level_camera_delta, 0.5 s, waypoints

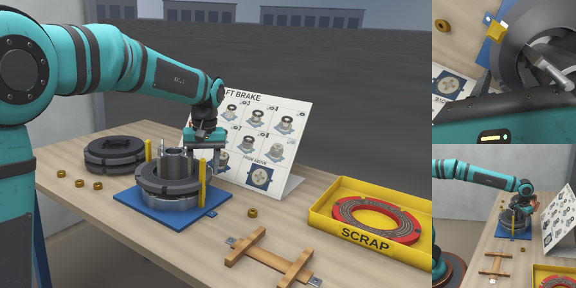R -20 396 846, 1 100 0, -99 1 -15, 58. Camera 482, 1 35 94, 100 -4 0

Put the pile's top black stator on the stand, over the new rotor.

R495391504500500500500
